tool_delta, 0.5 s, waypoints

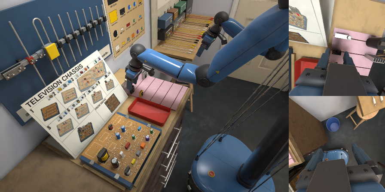R 346 590 1018, -23 96 19, 64 0 77, 94. L -98 630 755, -23 97 12, 47 0 88, 47. Base. Camera 707, -3 69 72, 100 4 0

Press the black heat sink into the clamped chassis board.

R500500500500499500500 L493500523500500500495 B500500500
